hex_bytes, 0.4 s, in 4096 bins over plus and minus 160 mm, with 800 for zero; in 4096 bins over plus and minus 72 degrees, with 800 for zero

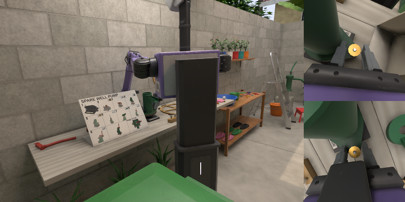R 0 401 1447, -39 90 -20, -47 0 88, 39. L -110 401 1349, 59 69 -42, -58 0 -82, 39. Base. Camera 1282, -1 23 97, 100 5 0

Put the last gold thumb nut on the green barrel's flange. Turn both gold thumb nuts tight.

7F67F57FE8F17FC614D1A7FF8107F6991802685D1E800800800
